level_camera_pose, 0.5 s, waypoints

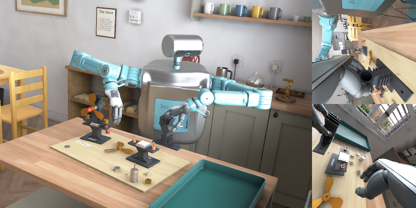R -148 524 1438, -5 100 3, 35 5 -93, 27, tips 15 26 124, 21 68 125, 4 67 125. L 97 544 1438, -43 71 -56, 78 -2 -62, 38, tips 16 -20 124, 21 -72 125, 4 -73 125. Base. Camera 707, 2 29 96, 100 -7 0
R463631609495600503535505407027t500500500i500500500m500500500 L524636610457571444578498438038t500500500i500500500m500500500 B500500500

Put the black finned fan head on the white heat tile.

R430643611497597526554523419027 L502617601455570444581504441023t501473493i499518495m500509497
